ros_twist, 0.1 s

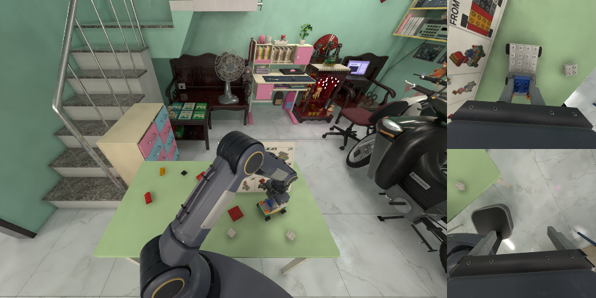R 221 -442 1014, 0 1 -100, -10 -99 -1, 110. L 481 -38 816, 0 0 -100, -70 -72 0, 31. Base. Camera 48 32 1506, 67 30 -68, 40 -91 0

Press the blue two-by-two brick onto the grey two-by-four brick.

right_twist: {linear: {x: 0.000, y: 0.000, z: 0.000}, angular: {x: 0.00, y: 0.00, z: 0.00}}
right_gripper: {position: 0.110}
left_twist: {linear: {x: -0.001, y: -0.004, z: 0.000}, angular: {x: -0.03, y: -0.02, z: 0.00}}
left_gripper: {position: 0.046}
cmd_vel: {linear: {x: 0.000, y: 0.000}, angular: {z: 0.00}}
